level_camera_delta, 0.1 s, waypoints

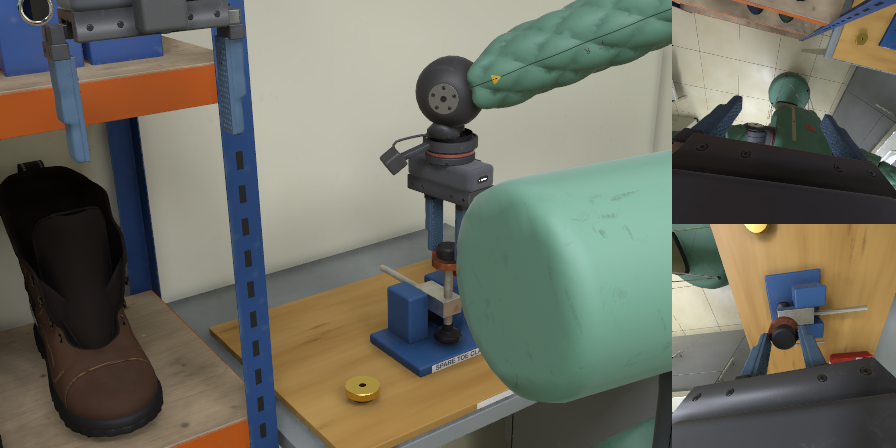R 133 430 1011, -1 100 0, -63 0 78, 39. L -139 152 600, 0 100 0, 86 0 52, 110. Base. Camera 1515, -1 36 93, 100 4 0

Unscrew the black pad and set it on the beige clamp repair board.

R499499499500543499500 L498500499500500500500 B500500500
